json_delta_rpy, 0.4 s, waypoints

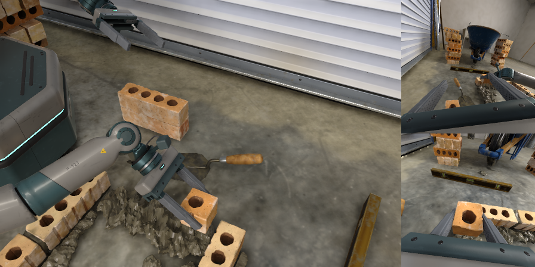R 567 -568 140, 56 -55 -62, -70 -71 0, 69. L 547 -97 340, 45 -87 -20, -80 -49 35, 128. Camera 423 -967 830, 23 67 -71, 95 -32 0

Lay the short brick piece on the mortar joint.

{"right": {"position": {"x": -0.7, "y": 2.1, "z": -54.0}, "rotation": {"roll": -0.1, "pitch": 0.0, "yaw": 0.1}, "grip": 0.46}, "left": {"position": {"x": 0.0, "y": 0.2, "z": 0.1}, "rotation": {"roll": -0.1, "pitch": -0.1, "yaw": 0.0}}}
